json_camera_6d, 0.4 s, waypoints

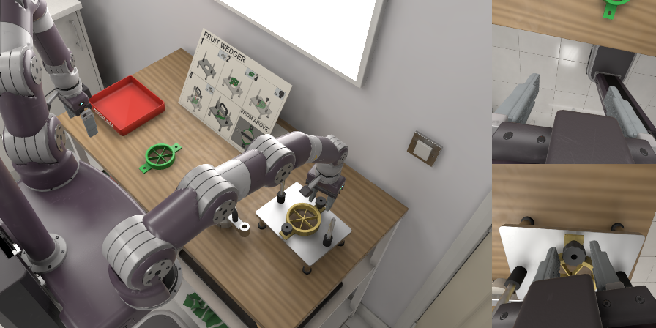R 218 107 1344, 0 63 78, 82 44 -36, 44. L -475 -122 1346, -1 62 78, 70 56 -44, 94. Base. Camera 2129, 0 -63 -78
{"right": {"position": [0.218, 0.107, 1.344], "rotation": [0.570, -0.636, 0.520, 0.822, 0.443, -0.358], "gripper": 0.044}, "left": {"position": [-0.475, -0.122, 1.346], "rotation": [0.715, -0.545, 0.438, 0.699, 0.564, -0.439], "gripper": 0.094}, "base": [0.000, 0.000, 0.000]}

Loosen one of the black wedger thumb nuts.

{"right": {"position": [0.218, 0.107, 1.344], "rotation": [0.996, -0.065, 0.059, 0.088, 0.778, -0.623], "gripper": 0.044}, "left": {"position": [-0.475, -0.122, 1.346], "rotation": [0.715, -0.545, 0.438, 0.699, 0.564, -0.439], "gripper": 0.094}, "base": [0.000, 0.000, 0.000]}
